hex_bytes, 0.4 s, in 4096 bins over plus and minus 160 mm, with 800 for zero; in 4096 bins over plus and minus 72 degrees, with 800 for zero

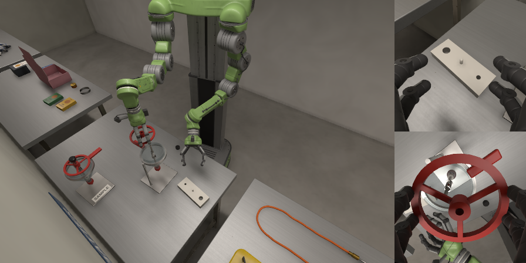R -290 723 676, 0 100 0, -38 0 92, 109, tips 20 -62 148, 18 62 147, -18 61 147, -18 -63 147. L -57 925 638, -2 57 -82, -100 0 2, 78, tips 19 47 147, 18 -47 147, -18 -47 147, -18 47 147. Base. Camera 1073, -3 73 69, 100 4 0

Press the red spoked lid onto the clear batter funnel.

7306C784E7FF8097D04128008008008008008008008008008008008008007FB80180080080060E800800800800800800800800800800800800800800800
